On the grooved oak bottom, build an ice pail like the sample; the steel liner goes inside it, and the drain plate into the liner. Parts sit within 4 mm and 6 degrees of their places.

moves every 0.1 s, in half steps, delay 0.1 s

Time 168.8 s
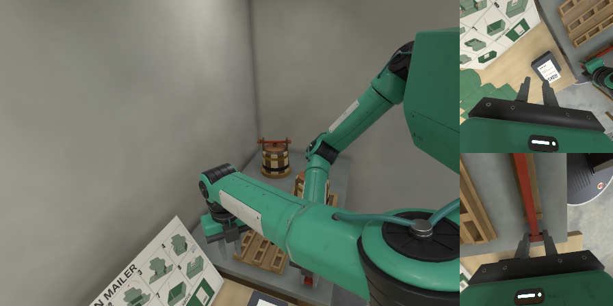C526 R544688385501600500590499456027e578615470 L488626366500600500595500531026e541553290

R502494501500502500490
R500474504500502500490
R500448513
R498424539
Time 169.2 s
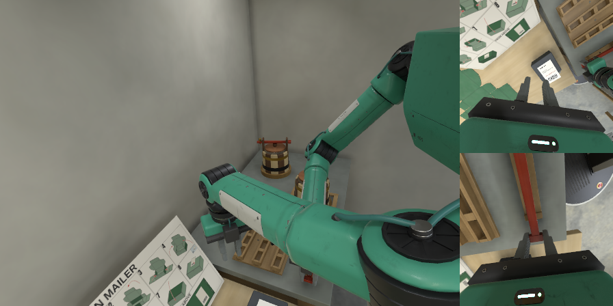C526 R543684386501600500590499455027e577615471 L487626366500600500595500531026e541553290

R497412568
R495410585
R494410591500502500500
R495412594
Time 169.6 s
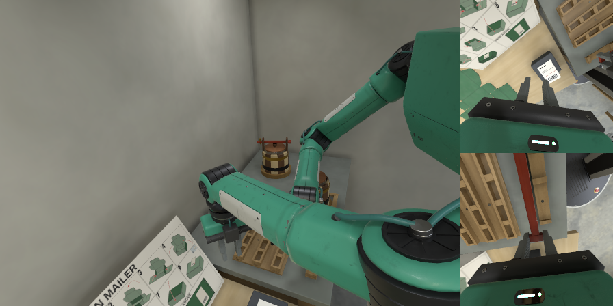C526 R542666401501600499590499455027e576608485 L487626366500600500595500531026e541553290

R496414592
R502428589
R510446581
R517472563
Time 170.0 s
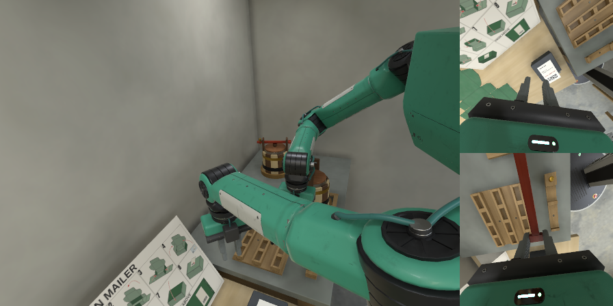C526 R542648423500600499589499455027e580595508 L487626366500600500595500531026e541553290

R519490541e526490533
R513498522 L503498499
R505500507
hold
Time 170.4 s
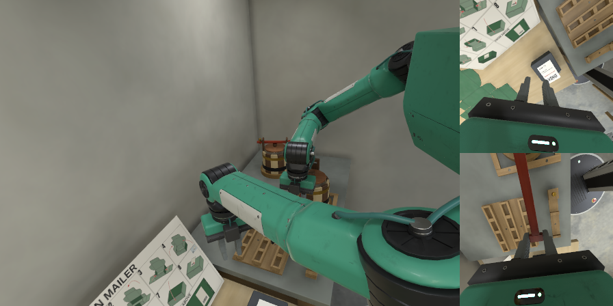C526 R544647429501600499589499455027e584594513 L488626366500600500595500531026e541553290

hold
R503498499
hold
hold
hold
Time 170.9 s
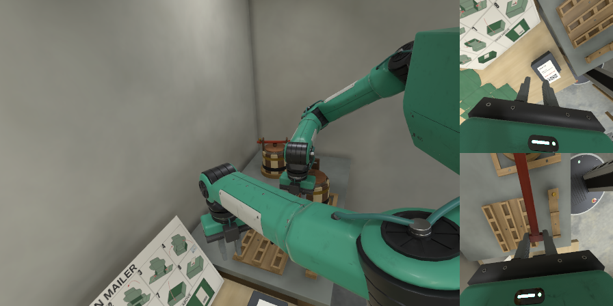C526 R544647429501600499589499455027e584594513 L488626366500600500595500531026e541553290

hold
R502498496
hold
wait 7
R506498505
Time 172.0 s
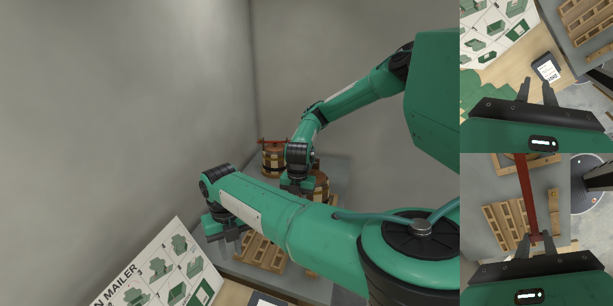C526 R544647429501600499589499455027e584594513 L488626366500600500595500531026e541553290

R512498513
R513498518
R515498523
R519498530
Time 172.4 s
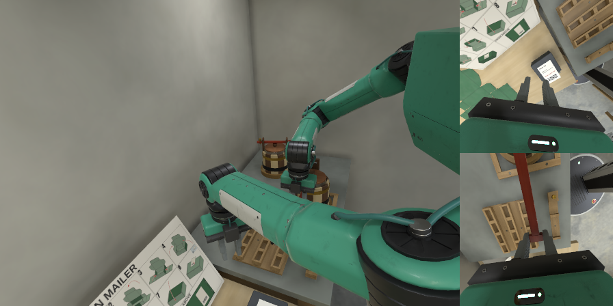C526 R546647431501600499589499455027e586593515 L488626366500600500595500531026e541553290

R523500539
R531500554
R536498566
R539498569
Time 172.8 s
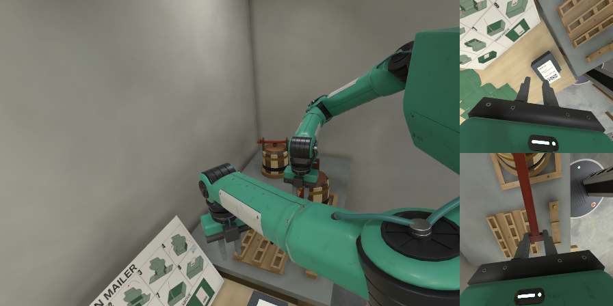C526 R551647442501600499589499455027e596587526 L487626366500600500595500531026e541553290

R537498568
R532498557
R524498541
R515498523
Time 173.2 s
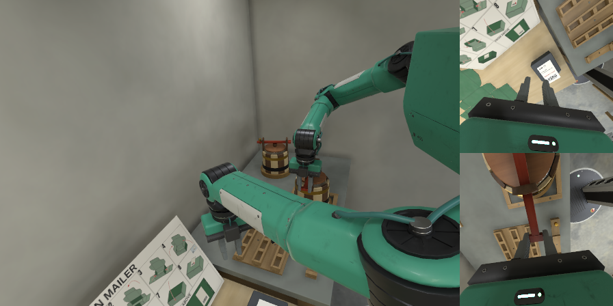C526 R558647455501600499589499455027e605580534 L488626366500600500595500531026e541553290

R505498507
hold
hold
hold
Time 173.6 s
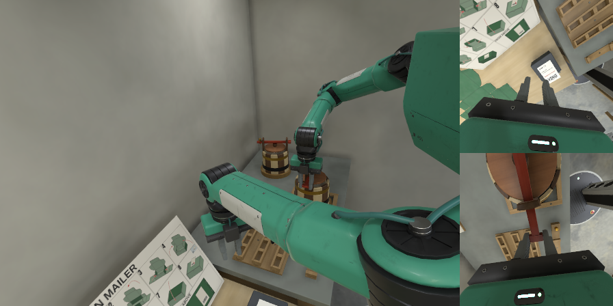C526 R560647458501600499589499455027e608577537 L487626366500600500595500531026e541553291

hold
R508498506
R512498515
R514498521
R515498523
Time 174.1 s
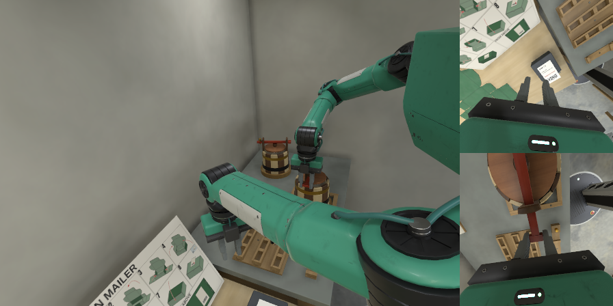C526 R561647460501600499589499455027e610575538 L488626366500600500595500531026e541553291

R516498526
R517498529
R516498526
R516498522
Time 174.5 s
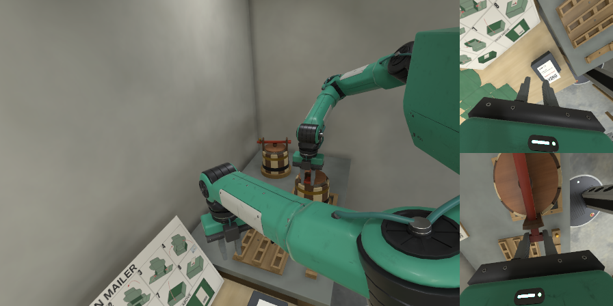C526 R564647467501600499589499455027e616569542 L488626366500600500595500531026e541553291

R512498513
hold
hold
hold
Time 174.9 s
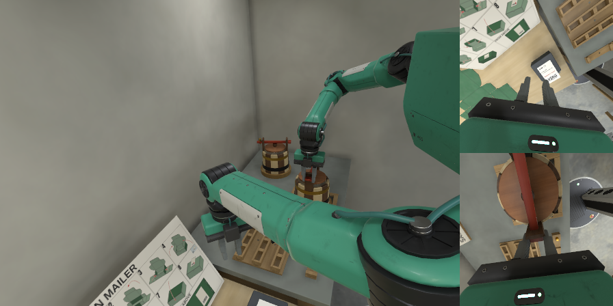C526 R566647469501600499589499455027e617567543 L488626366500600500595500531026e541553291

hold
R501498498500500500513
hold
hold
hold
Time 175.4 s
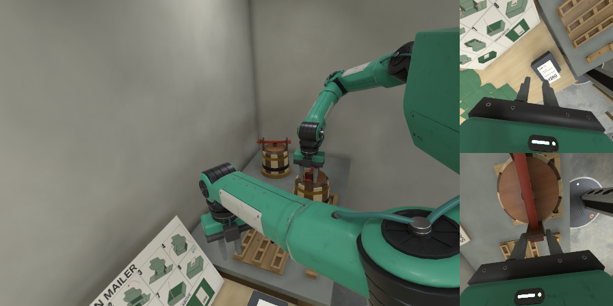C526 R565647469501600499589499455040e617567543 L488626366500600500595500531026e541553291

R504494497
R504474497
R503456490500502500497
R505462455500508500500
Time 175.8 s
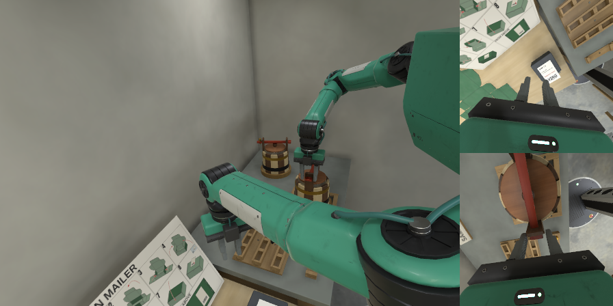C526 R566643469501600499589499454040e618566543 L488626366500600500595500531026e541553291

R508486419500516500500
R508532410500518500500
R506574418500516500495
R506594427500516500500
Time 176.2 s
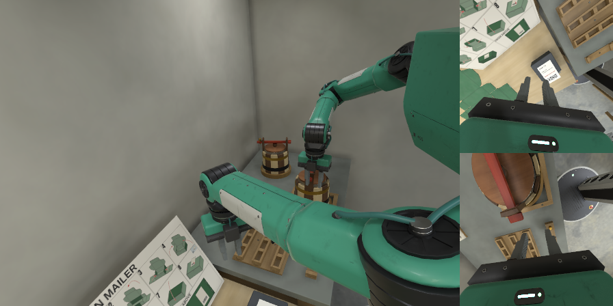C526 R567645453501600499584498445032e610577537 L487626366500600500595500531026e541553291

R509598430500514500500
R509594433502512501500e479574440
R507588438501512503500
R505570460499508502500
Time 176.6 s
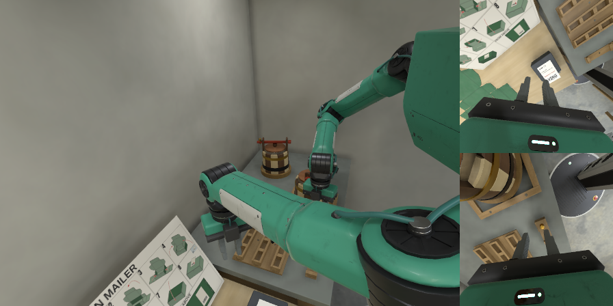C526 R568667438501600500577499436032e605595524 L488626366500600500595500531026e541553291

R503546481
R502524496
R502508501
R502500501500502500500
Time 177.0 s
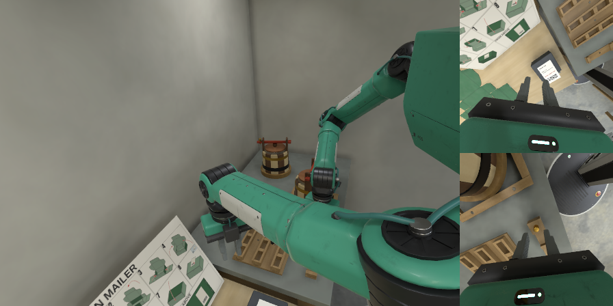C526 R568676435501600499576499434032e605602518 L488626366500600500595500531026e541553291

hold
hold
R503516499
R503534499
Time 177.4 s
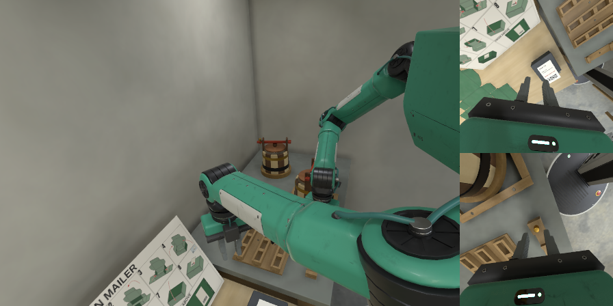C526 R568678435501600499575499434032e605603518 L488626366500600500595500531026e541553291

R504540500
R504534502500500500468
R503518499
R501504498
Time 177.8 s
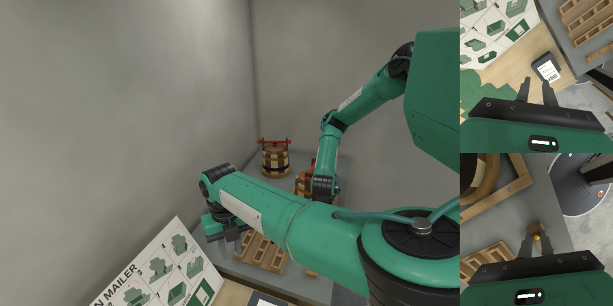C526 R568685435501600499575498434013e606605517 L488626366500600500595500531026e541553291

hold
R501496498
R500472500
R501440503500504500500
R505406516500520500500
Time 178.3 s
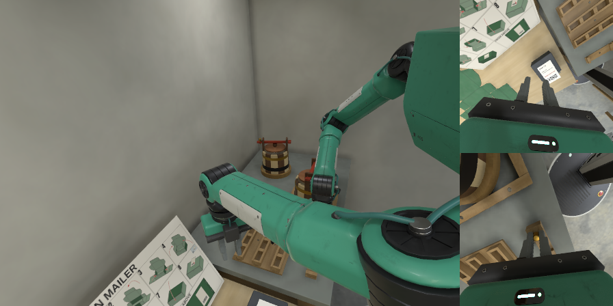C526 R568683435501600499575498434013e606604517 L487626366500600500595500531026e541553291

R510382532500538500500
R516376548500556500500
R518378561501572498500
R517380567501580498500
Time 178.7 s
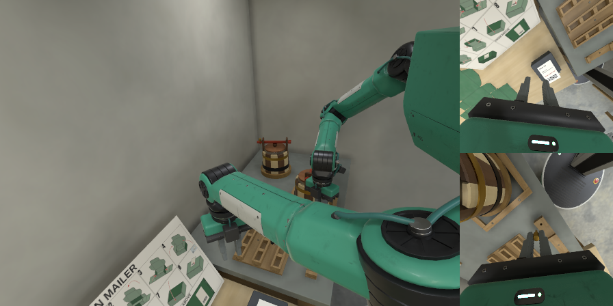C526 R569659442501600498555498416013e609595526 L488626366500600500595500531026e541553291

R517386567503580499500e530422556
R520394571503584499500
R519408573501586498500
R522438576500590500500
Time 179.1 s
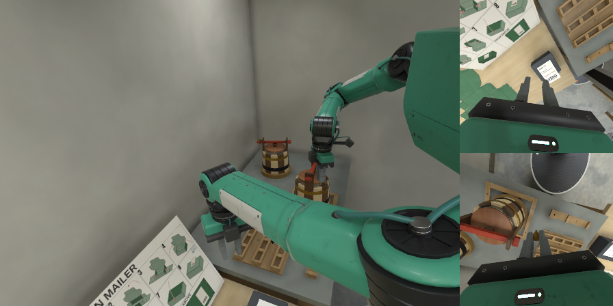C526 R573635457501600499496499400013e618578539 L488626366500600500595500531026e541553291

R521472578500592500500
R521494578501592498500
R519500577503590499500
R520502575502590501500
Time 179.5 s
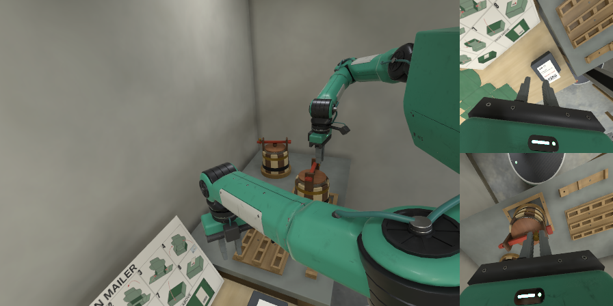C526 R577627474501600499432500427013e631552548 L488626366500600500595500531026e541553291

R520504575500590500500
R522504576500590500500
R520502575502590501500e525416490
R520506575502590501500e523434489
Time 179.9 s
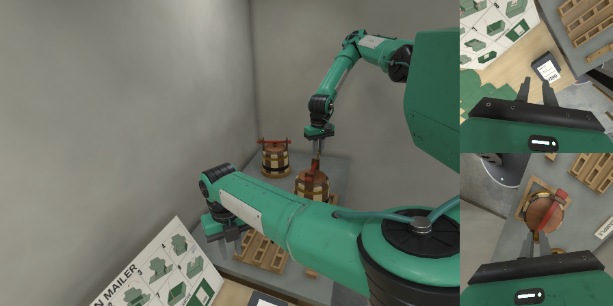C526 R581628492501600499401501487013e638525549 L488626366500600500595500531026e541553291

R520512571500582500500e521454490
R514528543500552500500e503494499
R506542514500520500500e492534507
R502530501e492534507
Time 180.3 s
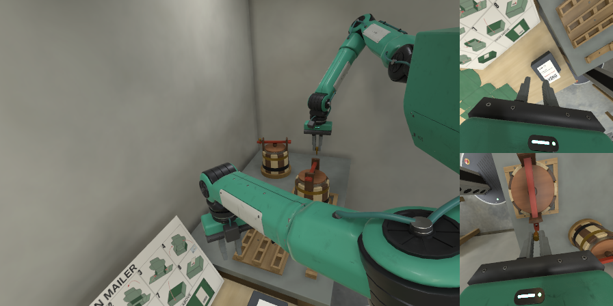C526 R584632506500600499410501543013e641515547 L488626366500600500595500531026e541553291

R499510497502500501500e494516504
hold
hold
R504496497500500500500
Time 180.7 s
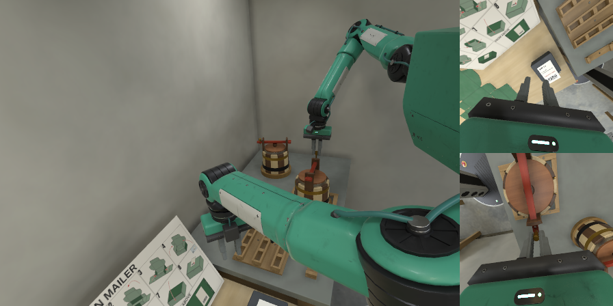C526 R584636506501600499411501545013e640519547 L487626366500600500595500531026e541553291

hold
hold
hold
hold
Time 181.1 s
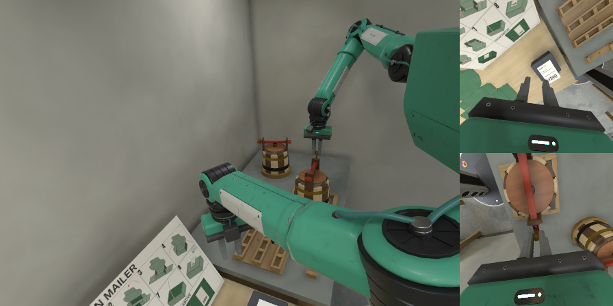C526 R584636507501600499411501545013e640518547 L488626366500600500595500531026e541553291

hold
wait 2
R503498495
R500498491499500502500
R499502493
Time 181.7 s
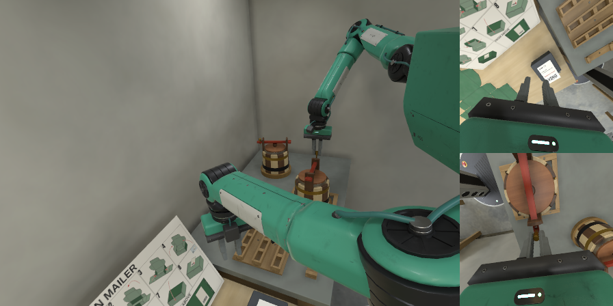C526 R584636506501600499411501545013e640519547 L488626366500600500595500531026e541553291

R502504496
R504504497
R504504497
R504504497
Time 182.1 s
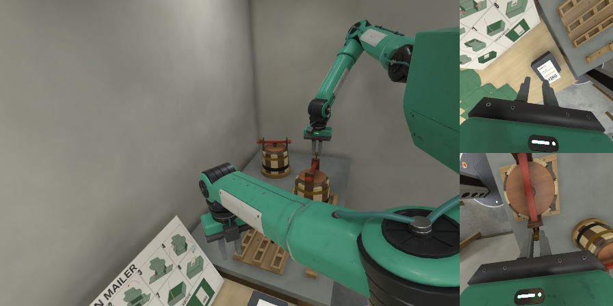C526 R584637506500600499411501545013e640520548 L488626366500600500595500531026e541553291

R501502498
R501502498
R503504499
R504506497
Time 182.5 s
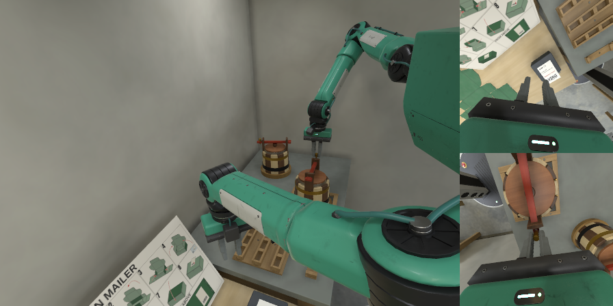C526 R584638506500600499411501545013e640521548 L488626366500600500595500531026e541553291

R504506497
R503508499
R501510498
R502510496
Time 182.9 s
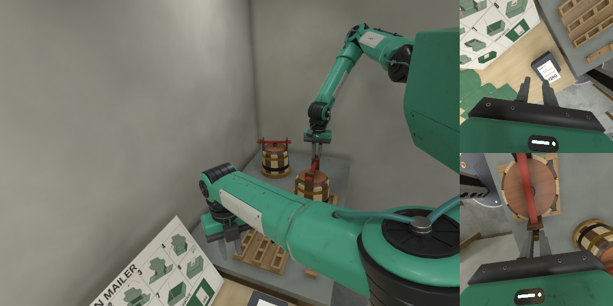C526 R584641506500600499411501545013e639522548 L488626366500600500595500531026e541553291

R504508497
R504506497
hold
hold
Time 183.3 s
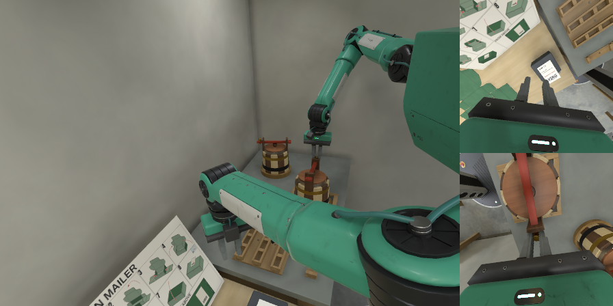C526 R584643505500600499411501545013e639525548 L488626366500600500595500531026e541553291

hold
R501498498500500500514
hold
hold
hold
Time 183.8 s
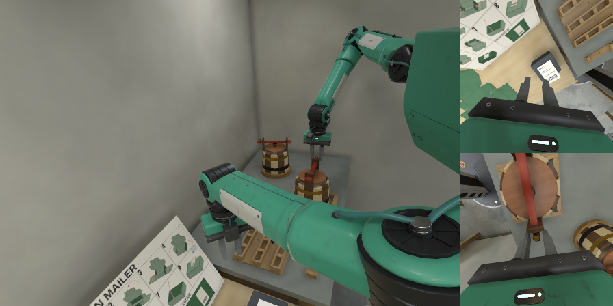C526 R584643505500600499411501545027e639525548 L488626366500600500595500531026e541553291

R503488499
R503464499
R503438511500500500534
R504416536
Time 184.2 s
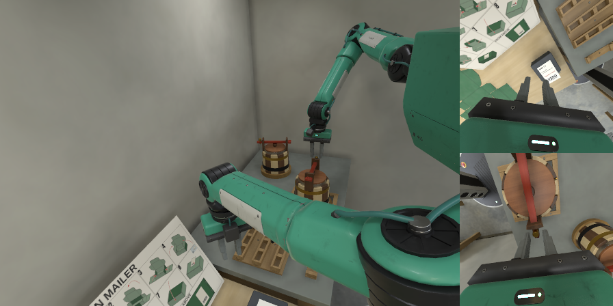C526 R584638506500600498411501545027e639522548 L487626366500600500595500531026e541553291

R505414552500500500540
R504434549500500500531
R503462538
R502486519
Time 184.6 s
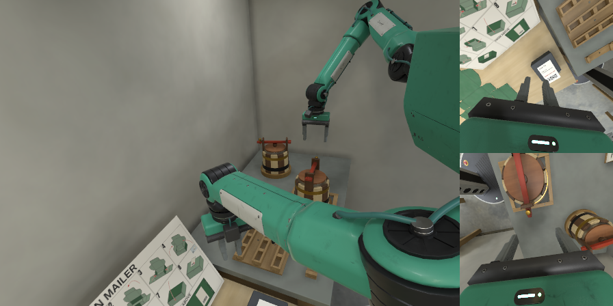C526 R584622516500600499411501545080e645502543 L488626366500600500595500531026e541553291

hold
hold
hold
hold
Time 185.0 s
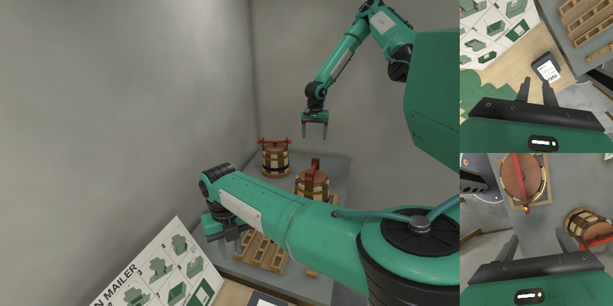C526 R584622518500600498411501545080e646500542 L487626366500600500595500531026e541553291

hold
R505496496
hold
hold
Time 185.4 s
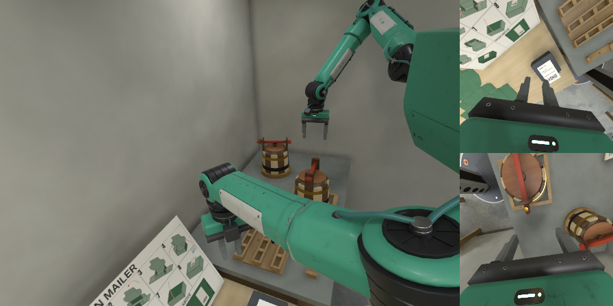C526 R585621518500600499411501545080e646500542 L488626366500600500595500531026e541553291

hold
hold
hold
hold
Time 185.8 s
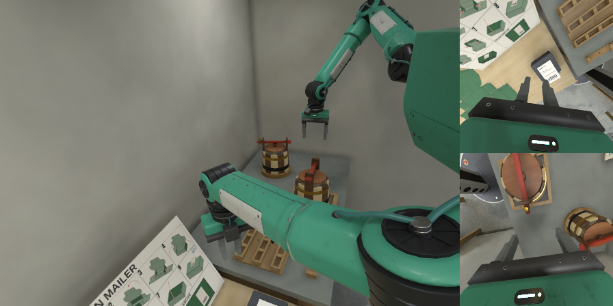C526 R584621518500600499411501545080e646500542 L488626366500600500595500531026e541553291

hold
hold
hold
hold
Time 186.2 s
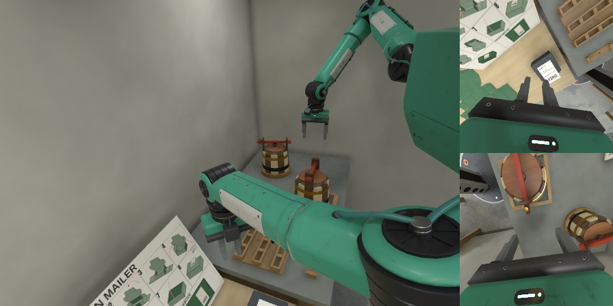C526 R584621518500600499411501545080e646500542 L488626366500600500595500531026e541553291

done
